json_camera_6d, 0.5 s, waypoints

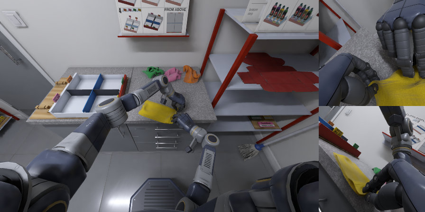R 88 89 714, -44 1 90, -47 -85 -22, 0, tips 13 39 125, 24 47 125, 6 51 126, -10 43 56, -22 41 51. L 116 22 767, 0 61 79, -99 -10 7, 0, tips 16 -45 121, 25 -57 125, 6 -56 124, -10 -43 56, -22 -41 51. Base. Head 0 52. Camera 636, 0 -61 -79
{"right": {"position": [0.088, 0.089, 0.714], "rotation": [-0.767, 0.521, -0.376, -0.470, -0.854, -0.224], "gripper": 0.000, "thumb": [0.013, 0.039, 0.125], "index": [0.024, 0.047, 0.125], "middle": [0.006, 0.051, 0.126], "ring": [-0.010, 0.043, 0.056], "little": [-0.022, 0.041, 0.051]}, "left": {"position": [0.116, 0.022, 0.767], "rotation": [-0.120, 0.784, -0.609, -0.993, -0.095, 0.072], "gripper": 0.000, "thumb": [0.016, -0.045, 0.121], "index": [0.025, -0.057, 0.125], "middle": [0.006, -0.056, 0.124], "ring": [-0.010, -0.043, 0.056], "little": [-0.022, -0.041, 0.051]}, "base": [0.000, 0.000, 0.000], "head": [0.000, 0.908]}

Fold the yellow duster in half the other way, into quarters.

{"right": {"position": [0.100, 0.067, 0.718], "rotation": [-0.669, 0.667, -0.328, -0.671, -0.732, -0.119], "gripper": 0.000, "thumb": [0.021, 0.078, 0.104], "index": [0.017, 0.030, 0.116], "middle": [0.004, 0.032, 0.114], "ring": [-0.011, 0.043, 0.056], "little": [-0.021, 0.041, 0.052]}, "left": {"position": [0.119, -0.001, 0.775], "rotation": [0.055, 0.792, -0.608, -0.998, 0.054, -0.020], "gripper": 0.000, "thumb": [0.019, -0.073, 0.106], "index": [0.020, -0.039, 0.117], "middle": [0.005, -0.041, 0.116], "ring": [-0.010, -0.043, 0.056], "little": [-0.021, -0.041, 0.051]}, "base": [0.000, 0.000, 0.000], "head": [-0.001, 0.907]}
